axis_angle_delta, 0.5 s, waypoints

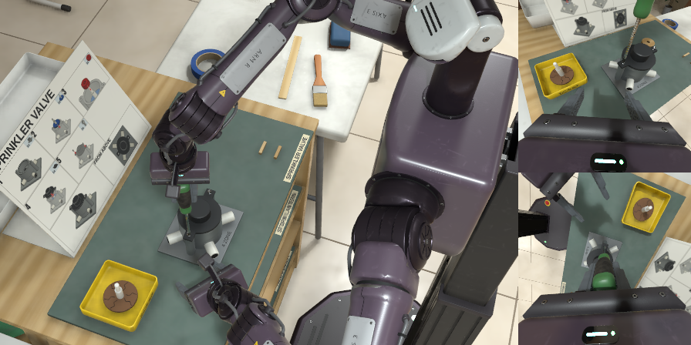R 490 117 258, 1 0 -100, 92 39 0, 29. L 423 218 131, 63 -43 -65, -57 -82 0, 76. Base. Camera 91 801 1434, 19 -55 -81, -94 -35 1

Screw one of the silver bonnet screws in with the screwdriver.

right position: 0.0 0.0 0.0; rotation: 0.00 0.00 1.00 37.8; gripper: 0.0
left position: 0.0 0.0 0.0; rotation: -0.24 -0.37 0.90 0.5
base: 0.0 0.0 0.0
